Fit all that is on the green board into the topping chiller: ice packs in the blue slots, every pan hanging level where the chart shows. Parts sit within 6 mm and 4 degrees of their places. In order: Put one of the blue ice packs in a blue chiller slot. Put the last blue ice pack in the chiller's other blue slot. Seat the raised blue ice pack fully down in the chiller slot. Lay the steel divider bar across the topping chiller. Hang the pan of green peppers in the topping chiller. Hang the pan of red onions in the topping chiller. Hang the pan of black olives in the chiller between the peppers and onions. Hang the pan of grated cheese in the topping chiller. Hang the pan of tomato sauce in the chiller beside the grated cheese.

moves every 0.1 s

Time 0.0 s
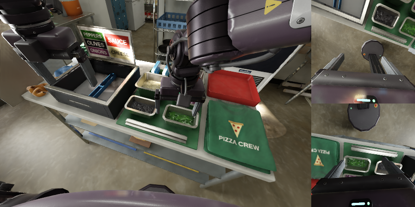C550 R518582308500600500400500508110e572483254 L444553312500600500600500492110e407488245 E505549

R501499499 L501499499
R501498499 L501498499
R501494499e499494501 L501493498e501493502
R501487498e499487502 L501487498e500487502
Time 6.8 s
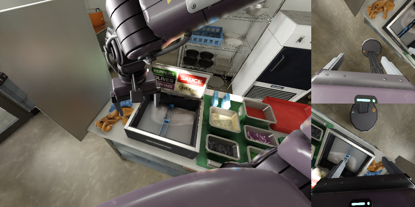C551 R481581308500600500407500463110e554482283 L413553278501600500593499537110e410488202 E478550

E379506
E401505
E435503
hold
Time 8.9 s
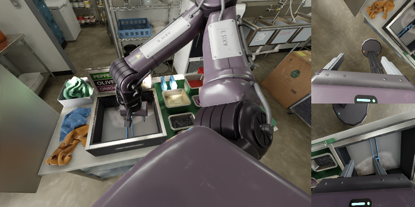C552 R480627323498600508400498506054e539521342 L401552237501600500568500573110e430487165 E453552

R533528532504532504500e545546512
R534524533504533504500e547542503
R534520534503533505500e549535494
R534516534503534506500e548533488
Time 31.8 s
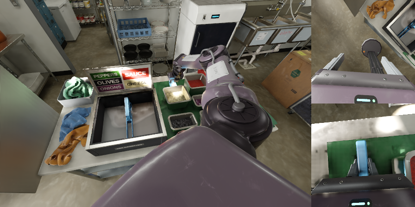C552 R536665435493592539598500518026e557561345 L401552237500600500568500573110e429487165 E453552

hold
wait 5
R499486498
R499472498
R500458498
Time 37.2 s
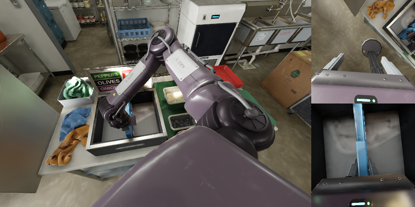C552 R460657333494592539599500517026e510547343 L401552237501600500568500573110e430487165 E453552

R500504499
R501506499
R501509498e501510501 Le499499504
R502509499
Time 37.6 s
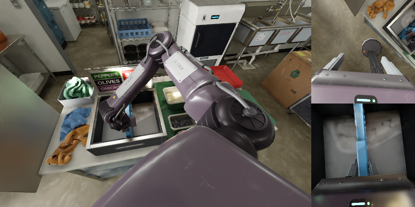C552 R460659333493591541598500517026e508550344 L401552237500600500568500573110e430487166 E453552

hold
hold
hold
R502496501
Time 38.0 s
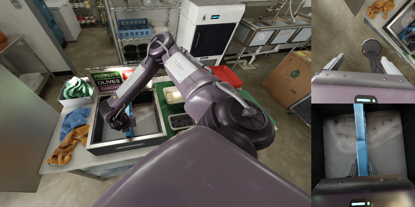C552 R460659333493591540598500518026e509550344 L401552237501600500568499573110e430487166 E453552

R502489501
R501487501
R502491499
R502495498
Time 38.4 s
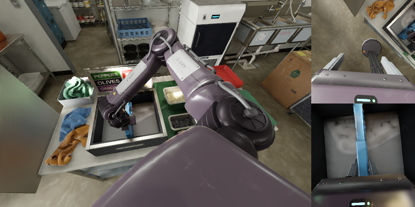C552 R460656333494592538598500517026e511548344 L401552237501600500568500573110e430487165 E453552

R501497498
hold
hold
hold
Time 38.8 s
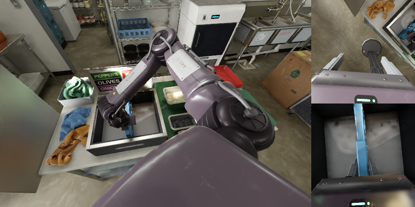C552 R460655333494592539599500517026e511548344 L401552237501600500568500573110e430487165 E453552

hold
R501501499
R501502498500499501500
R501502498
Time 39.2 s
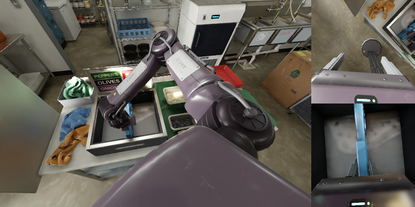C552 R460656333493592538598500518026e511548344 L401552237501600500568500573110e430487165 E453552

R502502499
R501503500
R501504500
R501506499
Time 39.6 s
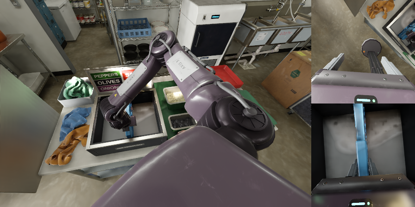C552 R460658333493592538598500518026e511549344 L401552237501600500568500573110e430487165 E453552

R501507499
R502505499
hold
hold
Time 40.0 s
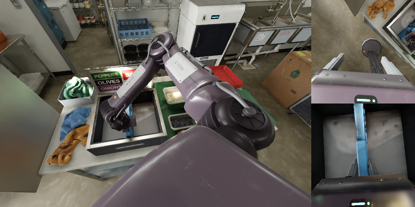C552 R460659333492591541598500518026e509551344 L401552237501600500568499573110e430487166 E453552

hold
R502496500
R502489500
R502487501
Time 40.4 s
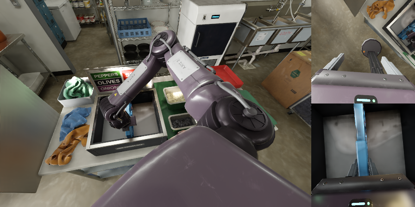C552 R460657333493592538598500518026e511549344 L401552237501600500568500573110e430487165 E453552

R502491499
hold
hold
R501498499
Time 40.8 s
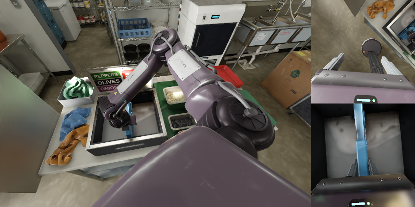C552 R460656333493592538598500518026e512548344 L401552237500600500568500573110e430487165 E453552

hold
hold
R501499498
R500499497500501499500
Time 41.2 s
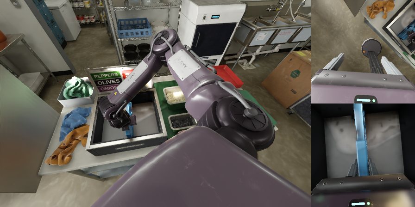C552 R460656333493592538598500518026e512548344 L401552237501600500568500573110e430487165 E453552

R500500496
R501501496
R502503497
R502504497
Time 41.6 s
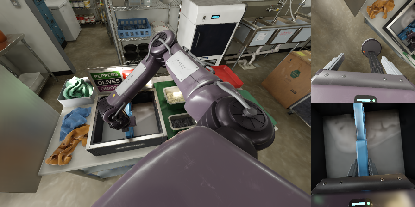C552 R460657332494592538599499517026e510549344 L401552237501600500568500573110e430487165 E453552

R502504498
R501504498499500500500
R501505499498500500500
R501505500498500500500
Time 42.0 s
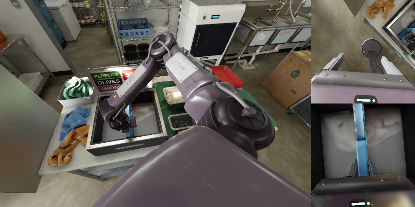C552 R460660331494593537598499517026e510551344 L401552237501600500568500573110e430487165 E453552

hold
hold
R501499499
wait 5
R501498498
hold
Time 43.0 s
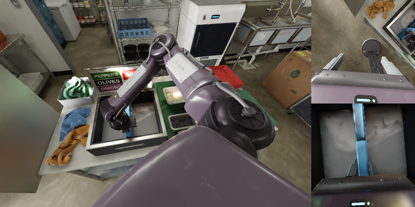C552 R460660331494593536599500517026e510551344 L401552237501600500568500573110e430487165 E453552

hold
hold
R500504501498500500500
R500509502497500500500e501502501
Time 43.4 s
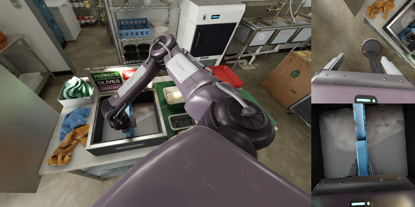C552 R460661331494594535598500517026e511552344 L401552237501600500568500573110e430487165 E453552

R501509502497500500500
R501508501497500499518
R501506500
R501504499500500500500
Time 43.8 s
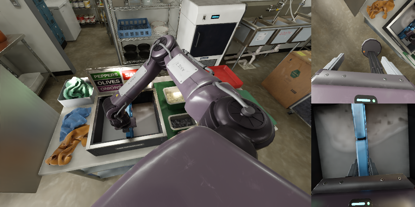C552 R460665332495595531598500517026e511553344 L401552237500600500568500573110e430487165 E453552

hold
hold
hold
hold
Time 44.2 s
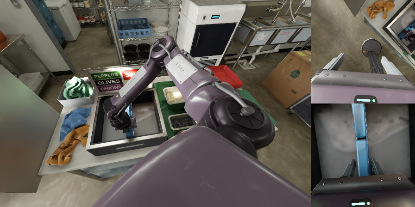C552 R460666332495595531598500517044e511553344 L401552237501600500568500573110e430487165 E453552

R502499499
hold
hold
hold
hold
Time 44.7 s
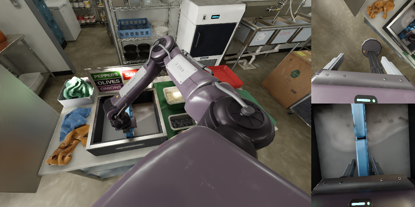C552 R460666332495595531598500517044e511553344 L401552237500600500568500573110e430487165 E453552

R499495511501500500510
R497491523503500501500
R495488535505500501500e512499505
R494488543506500501500e514502504
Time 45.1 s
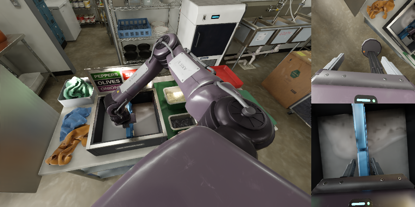C552 R458662342494593535598500517044e514552345 L401552237501600500568500573110e430487166 E453552

R494491545506500501500e508498503
R494495543507500501500
R494499536506500501500
R494500529505499501500e503508501
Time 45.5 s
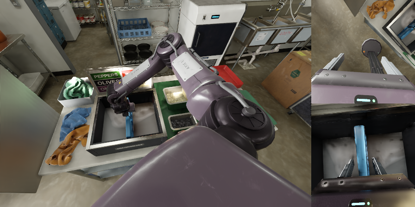C552 R455661360493590544599499517054e517552346 L401552237500600500568500573110e430488165 E453552

R496501522504499501500e504510501
R499501515e502508499
R500500508
hold
